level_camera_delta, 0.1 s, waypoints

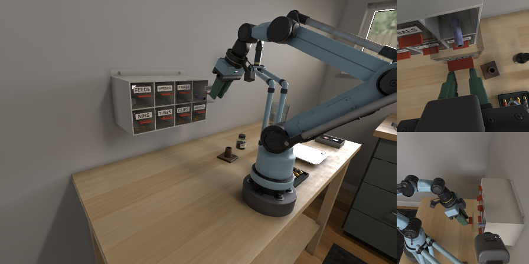R 71 110 679, -32 87 37, 76 0 65, 23. Camera 399, 2 35 93, 100 -5 0

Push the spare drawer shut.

R476502529512500510500
